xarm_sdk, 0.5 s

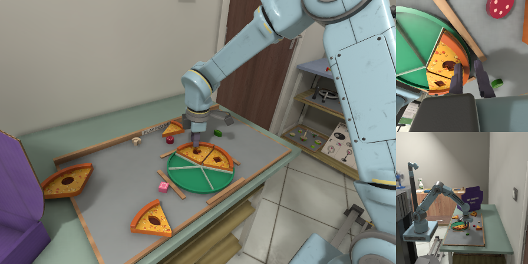R 551 -27 847, 0 -1 -100, 89 -46 0, 21. Base. Camera 160 342 1240, 60 -58 -55, -65 -75 8
arm.set_servo_cartesian([551.2, -26.8, 847.5, 179.8, 0.4, 62.9])
arm.set_gripper_position(251)
base.move(0.0, 0.0, 0.0)

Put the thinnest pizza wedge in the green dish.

arm.set_servo_cartesian([623.8, -41.7, 867.4, 180.2, 0.1, 34.2])
base.move(0.1, -0.2, 0.0)
